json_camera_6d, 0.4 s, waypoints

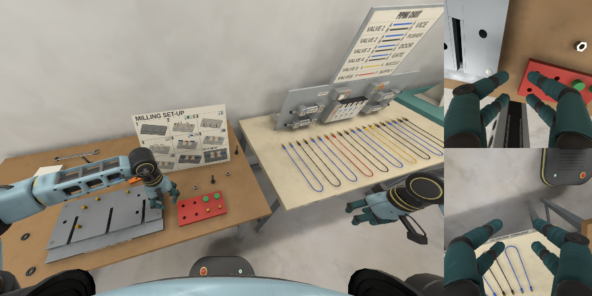R 450 220 477, 0 64 76, -100 0 0, 40, tips 19 -28 131, 19 28 131, -19 28 131, -19 -28 131. L -214 202 576, 6 73 68, 86 -38 33, 24, tips 19 20 131, 19 -20 131, -19 -20 131, -19 20 131. Base. Head 0 50. Camera 668, 0 -65 -76
{"right": {"position": [0.450, 0.220, 0.477], "rotation": [0.003, 0.765, -0.644, -1.000, 0.001, -0.003], "gripper": 0.040, "thumb": [0.019, -0.028, 0.131], "index": [0.019, 0.028, 0.131], "middle": [-0.019, 0.028, 0.131], "ring": [-0.019, -0.028, 0.131]}, "left": {"position": [-0.214, 0.202, 0.576], "rotation": [-0.499, -0.567, 0.655, 0.865, -0.380, 0.329], "gripper": 0.024, "thumb": [0.019, 0.020, 0.131], "index": [0.019, -0.020, 0.131], "middle": [-0.019, -0.020, 0.131], "ring": [-0.019, 0.020, 0.131]}, "base": [0.000, 0.000, 0.000], "head": [-0.001, 0.868]}

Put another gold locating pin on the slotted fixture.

{"right": {"position": [0.451, 0.220, 0.478], "rotation": [0.003, 0.765, -0.644, -1.000, 0.001, -0.003], "gripper": 0.040, "thumb": [0.019, -0.028, 0.131], "index": [0.019, 0.028, 0.131], "middle": [-0.019, 0.028, 0.131], "ring": [-0.019, -0.028, 0.131]}, "left": {"position": [-0.052, 0.236, 0.564], "rotation": [-0.498, -0.565, 0.658, 0.864, -0.386, 0.323], "gripper": 0.024, "thumb": [0.019, 0.020, 0.131], "index": [0.019, -0.020, 0.131], "middle": [-0.019, -0.020, 0.130], "ring": [-0.019, 0.019, 0.131]}, "base": [0.000, 0.000, 0.000], "head": [0.000, 0.868]}
